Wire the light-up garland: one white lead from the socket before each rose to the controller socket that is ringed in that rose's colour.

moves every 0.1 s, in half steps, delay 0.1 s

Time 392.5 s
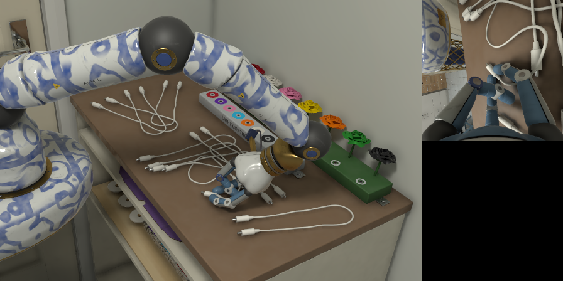C533 R512682471431569521566572480019t500528602i512503646m489504646e488592455

Ri486501493m513500494
R500500500
hold
hold
Ri486499493
hold
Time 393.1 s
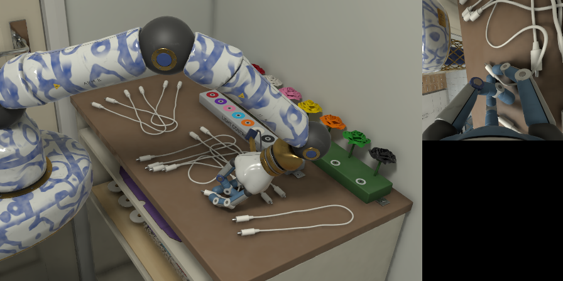C533 R512682471431569521566572480018t500528602i511502644m490502644e488592455

hold
Ri488498496m513497494
Rt500500499i480494487m520493487
hold
Rm520495487
Ri481498489m519498489
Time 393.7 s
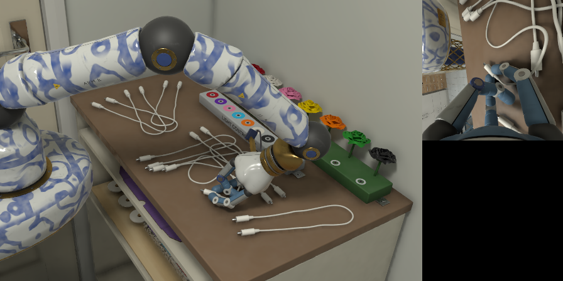C533 R512682471431569521566572480017t500528602i511500644m490500644e488592455

hold
Rt500500501
hold
hold
R503474503501500496500e491480492
R505448509503498490500
